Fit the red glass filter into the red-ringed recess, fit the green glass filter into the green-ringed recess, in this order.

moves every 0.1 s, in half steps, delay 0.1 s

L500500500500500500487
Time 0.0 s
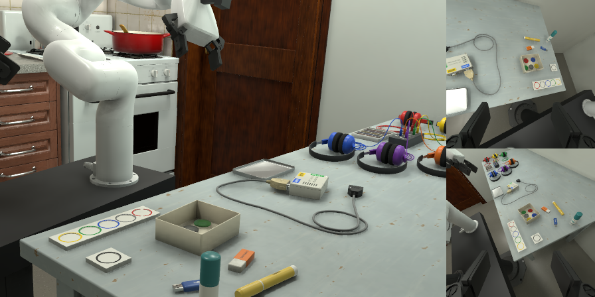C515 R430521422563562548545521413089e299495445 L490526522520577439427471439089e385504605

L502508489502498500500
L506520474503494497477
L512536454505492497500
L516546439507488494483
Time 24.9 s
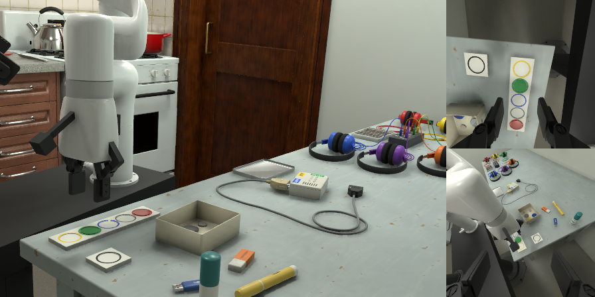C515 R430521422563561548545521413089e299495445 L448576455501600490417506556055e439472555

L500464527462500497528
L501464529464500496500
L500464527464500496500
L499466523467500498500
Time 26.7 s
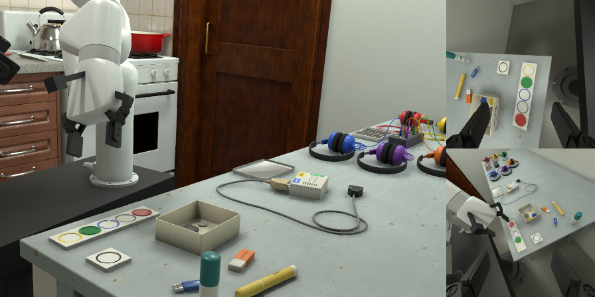C515 R430521422563562548545521413089e299495445 L447562465506584446418535546089e418476590

done
